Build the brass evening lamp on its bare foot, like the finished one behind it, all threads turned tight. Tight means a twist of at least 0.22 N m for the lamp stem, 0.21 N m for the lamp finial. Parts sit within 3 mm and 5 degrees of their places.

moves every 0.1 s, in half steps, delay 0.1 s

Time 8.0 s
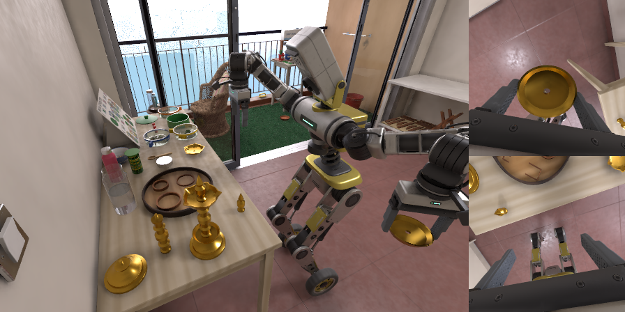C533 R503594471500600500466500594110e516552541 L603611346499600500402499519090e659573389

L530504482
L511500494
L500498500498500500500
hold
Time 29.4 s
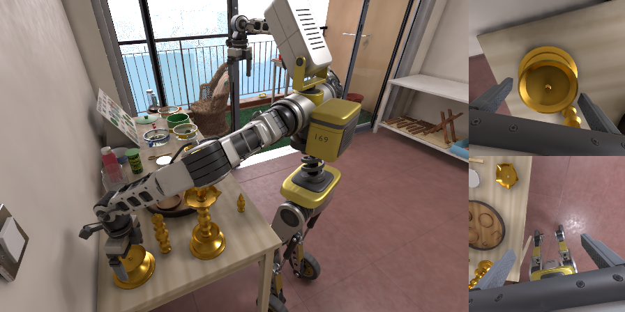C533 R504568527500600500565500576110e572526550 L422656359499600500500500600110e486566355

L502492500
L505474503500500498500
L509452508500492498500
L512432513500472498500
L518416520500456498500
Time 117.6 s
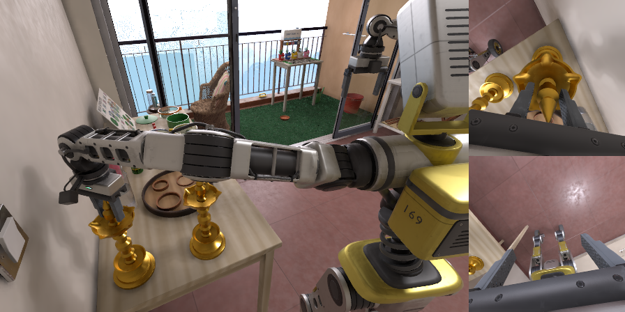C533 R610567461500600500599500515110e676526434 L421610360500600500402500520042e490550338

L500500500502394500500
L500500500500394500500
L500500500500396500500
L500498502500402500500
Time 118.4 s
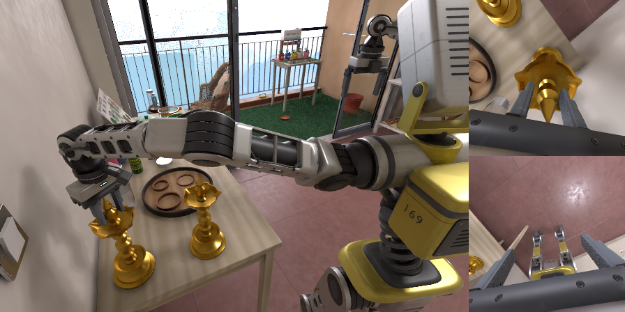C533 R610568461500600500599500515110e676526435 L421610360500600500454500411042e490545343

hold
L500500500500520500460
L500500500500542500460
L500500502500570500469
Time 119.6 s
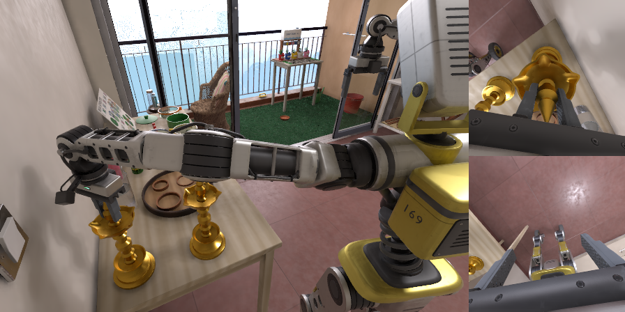C533 R610567461500600500599500515110e676526435 L420610359500600500410500544031e489550338

L504500503500606500500
L504500503500606500500
L504502503500606500500
L504502503500608500500e498504498
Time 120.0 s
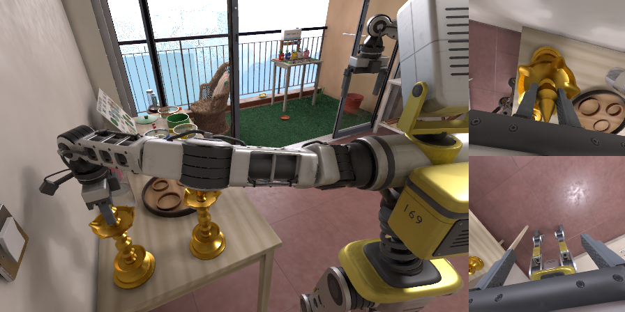C533 R610568461500600500599500515110e676526435 L420610359499600500466500594031e489553337

L504502503500608500500
L504502501500606498500
L504502501500606498500
L504502501500608500500
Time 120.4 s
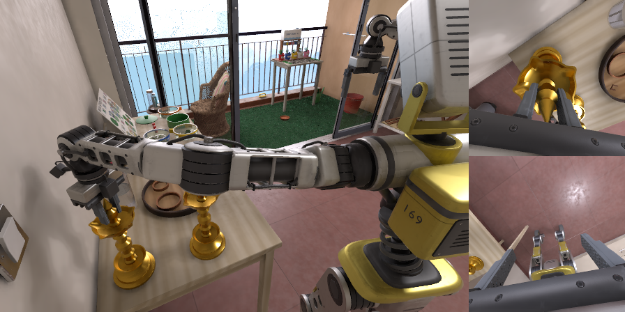C533 R610568461500600500599500515110e676526434 L420610360499600500550500587031e489555336

L504502501500608500500
L504502501498606500500
L504502501498606500500
L502502498498606500500
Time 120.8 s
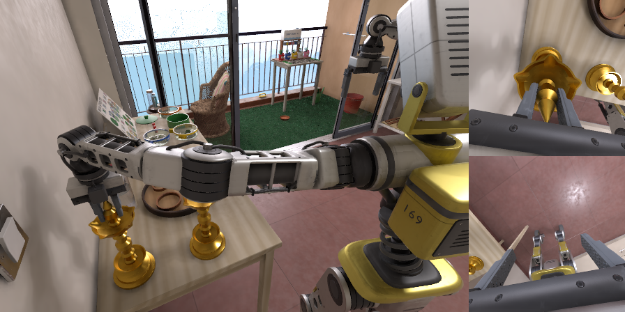C533 R610568461500600500599500515110e676526434 L420610360499600501596500526031e489558335

L502502498498606500500e500502500
L502502498498606500500
L502502498498606500500
L502502500500600500500
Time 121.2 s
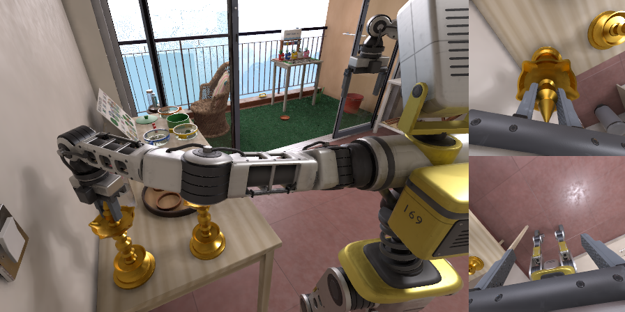C533 R610568461500600500599500515110e676526434 L420610360500600500587500451031e488559335

L502502500500588500500
L502502500500556500500
hold
hold
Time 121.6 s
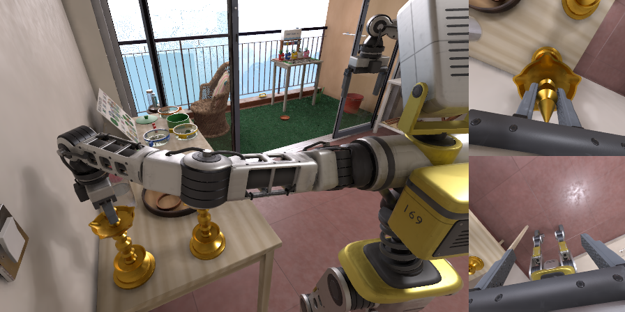C533 R610568461500600500599500515110e676526434 L420610360500600500560500420031e488560334

hold
L500502500500480500511
L500502500500458500500
L500502500500430500500
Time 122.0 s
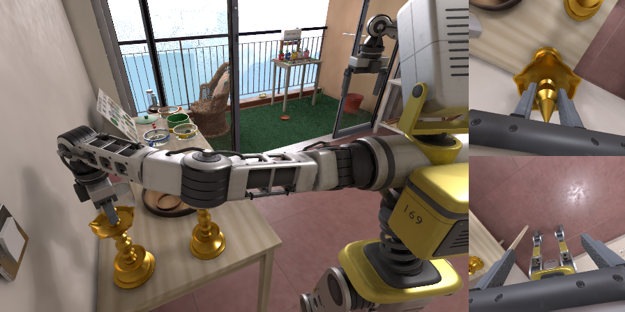C533 R610568461500600500599500515110e676526434 L420610360500600500567500426042e488560335

L500500500500406500500
L500498500500396500500e502486502
L500498500500396500500
L500500498500394500500
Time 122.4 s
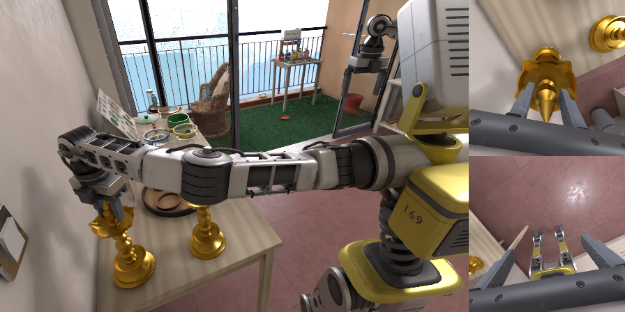C533 R610567461500600500599500515110e676526434 L420610360500600500599500484042e488558335

L500500500500394500500
L500500500500394500500
L500500500500394500500
L500500500500394500500
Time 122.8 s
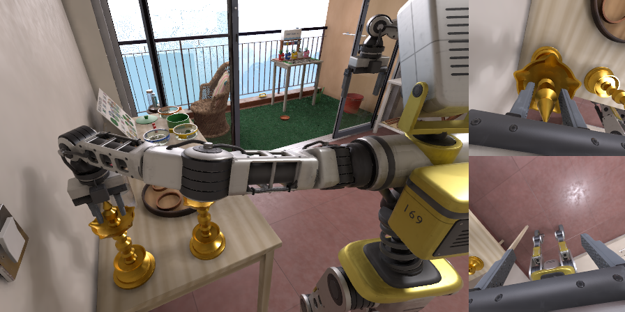C533 R610568461500600500599500515110e676526434 L421610360500600500576500566042e489556335

L500500500500396500500e501488506
L500500500500396500500
L500500500500394500500
L500498500502394500500
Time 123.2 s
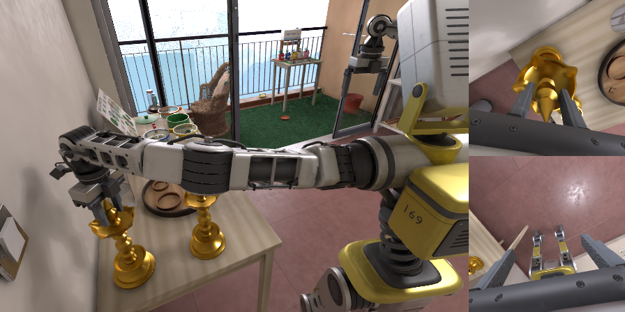C533 R610568461500600500599500515110e676526434 L421610360500600500508500600042e489554336

L500500500502394500500
L500500500500394500500e500486508
L500500500500396500500
L500500500500396500500
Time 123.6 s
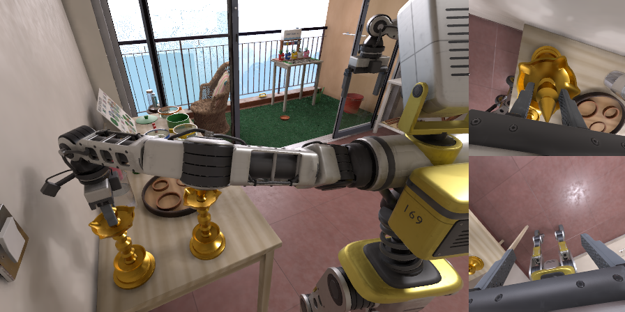C533 R610567461500600500599500515110e676526434 L420610360499600500436500577042e489552337

L500500500500394500500
L498500500500394500500
L498500500502394500500
L500500500502394500500e502484511
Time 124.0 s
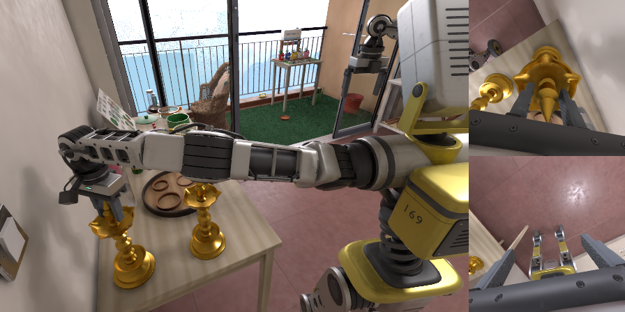C533 R610568461500600500599500515110e676526434 L420610360500600500400500510042e489550338

L500500500500396500500
L500498500500396500500
L500500500500396500500
L500500500500400500500
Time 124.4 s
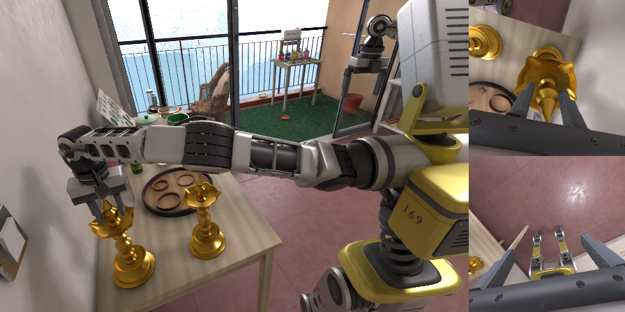C533 R610568461500600500599500515110e676526434 L420610360500600500422500438042e490547341

L500500500500412500500
L500500500500446500500
hold
L500500500
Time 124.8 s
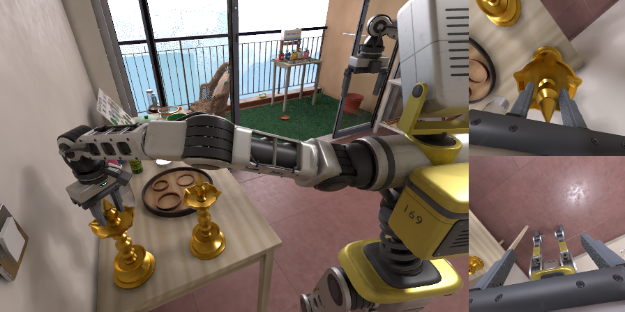C533 R610568461500600500599500515110e676526434 L420610360500600500454500411042e490546342

hold
L500500500500504500460
L500500500500520500460
L500500500500540500466
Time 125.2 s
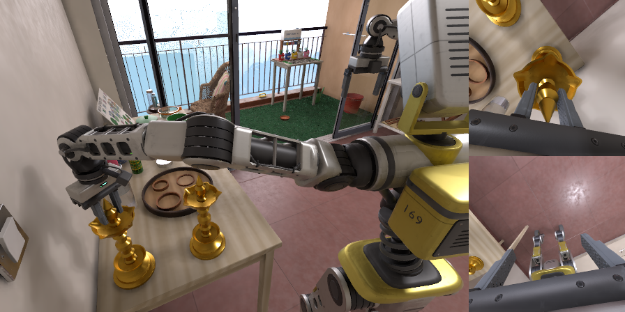C533 R610568461500600500599500515110e676526434 L420610359500600500449500414030e490546342

L502500502500570500500e501502496
L502500502500588500500
L502500500500574500500
L502500500500550500500
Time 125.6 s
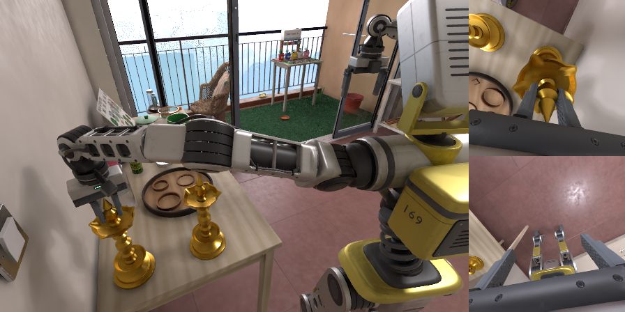C533 R610568461500600500599500515110e676526434 L420610359500600500413500451030e490548340

L502500500500538500500
L502500502500536500500
L502500502500534500500
L502500502500540500500
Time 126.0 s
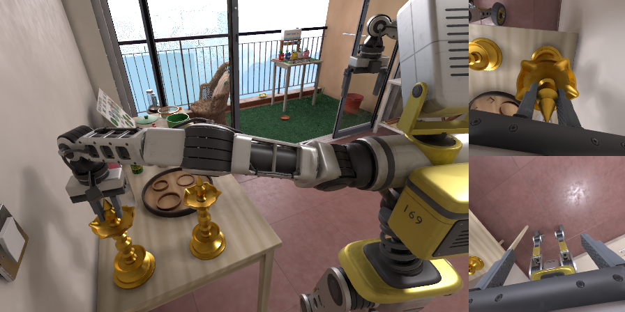C533 R610567461500600500599500515110e676526434 L420610360500600500403500474030e490549340

L502500500500564500500
L502500500500590500500
L502500500500602500500e499508494
L502500500500604500500
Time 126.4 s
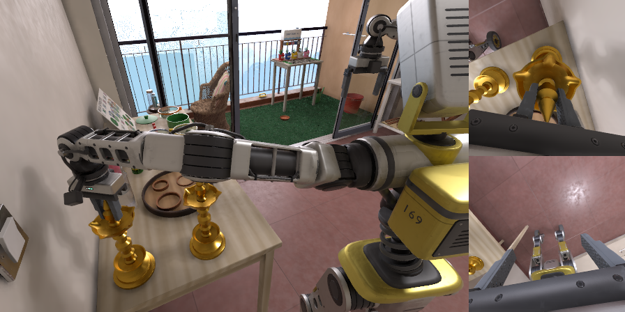C533 R610568461500600500599500515110e676526434 L420610360500600500403500526030e490550338

L502500502500606500500
L502500502500602500500
L502500500500576500500
L502500500500550500500
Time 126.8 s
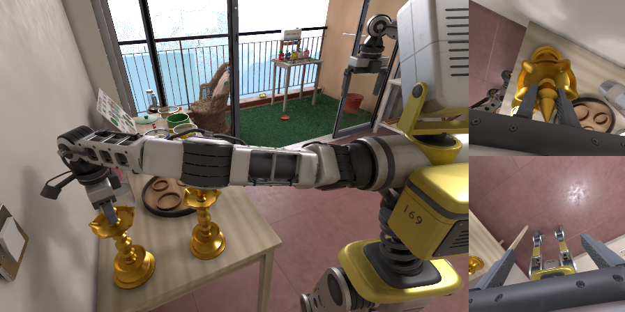C533 R610567461500600500599500515110e676526434 L420610360500600500446500584030e489553337

L502500502500538500500
L502500502500536500500
L502500502500534500500
L502500500500540500500
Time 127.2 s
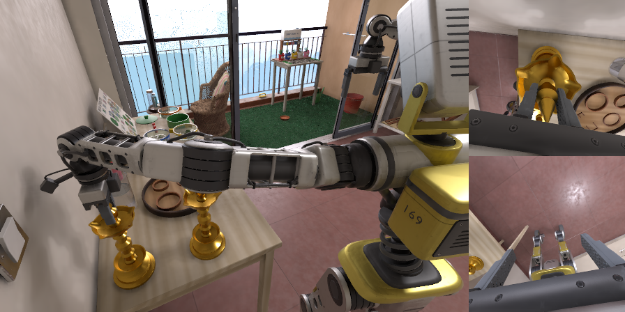C533 R610567461500600500599500515110e676526434 L420610360500600500475500597030e489554336

L502502500500564500500e498500500
L502502500500590500500
L502502502500602500500
L502502502500604500500
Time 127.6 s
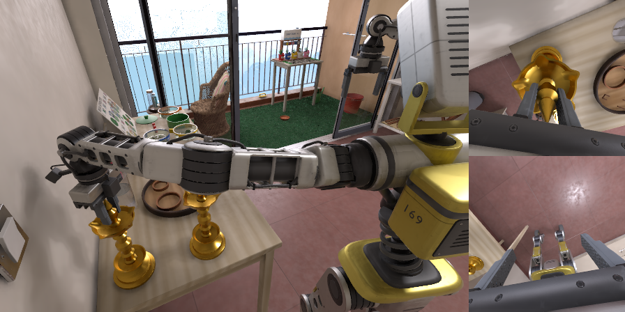C533 R610568461500600500599500515110e676526434 L420610359500600500524500597030e489555336

L502502502500606500500
L502502502500606500500
L502502502500606500500
L502502502500606500500
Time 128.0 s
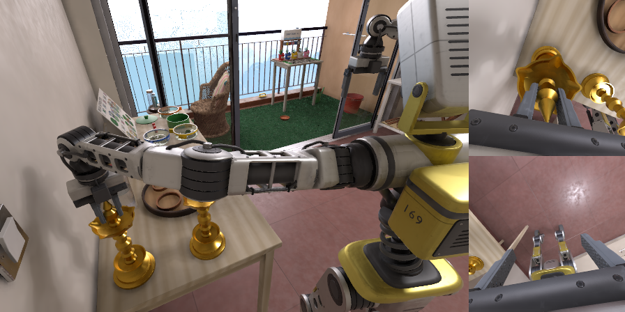C533 R610568461500600500599500515110e676526434 L420610359500600500590500544030e488558335

L502502502500606500500e500502498
L502502502500606500500
L502502502500606500500
L502502502500604500500
